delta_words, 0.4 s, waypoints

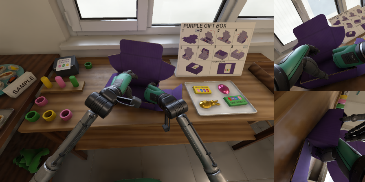R 97 468 402, 31 51 80, -95 9 31, 0, tips 17 42 123, 23 55 124, 2 50 125, -13 48 121, -28 50 109. L -11 391 362, 35 84 42, -11 48 -87, 88, tips 15 7 124, 21 -96 126, 4 -96 125, -12 -94 121, -28 -96 106. Base. Head -3 40. Camera 502, 1 75 66, 100 -1 0

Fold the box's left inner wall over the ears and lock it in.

R left 2 down 8 near 1 tipaway 2 tipright 1t503534480i497482491m503489493r501496498 L left 90 up 42 away 9 tipaway 2 cw 4 tipright 11 close 43t500477499i500509500m500507500r500503500l501504502 B500500500
